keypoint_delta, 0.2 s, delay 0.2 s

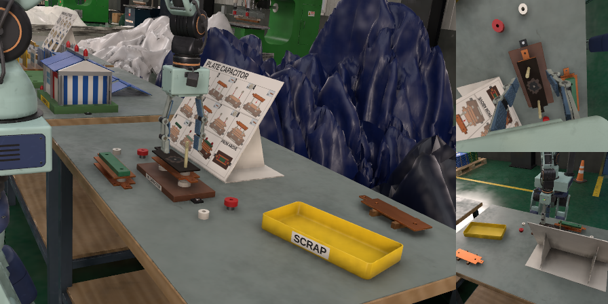R -80 339 1169, 1 100 0, -87 1 -50, 72. Base. Camera 457, 3 29 96, 100 -9 0

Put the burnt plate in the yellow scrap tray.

R481530543500500502500500502 B500500500
